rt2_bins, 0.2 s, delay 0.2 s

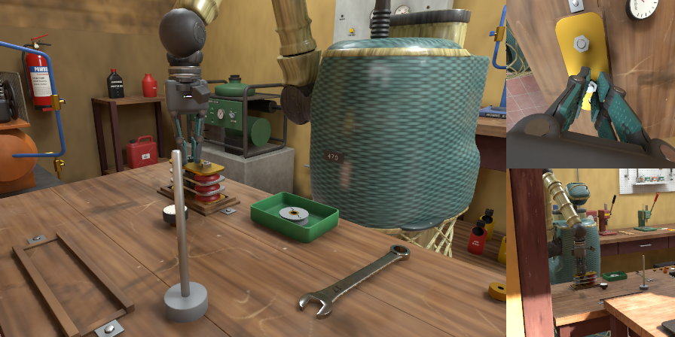R 554 -101 896, 0 0 -100, 92 -38 0, 13. Camera 880 506 1075, -60 -74 -30, -77 63 0

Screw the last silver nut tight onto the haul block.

0 128 128 128 129 129 128 185
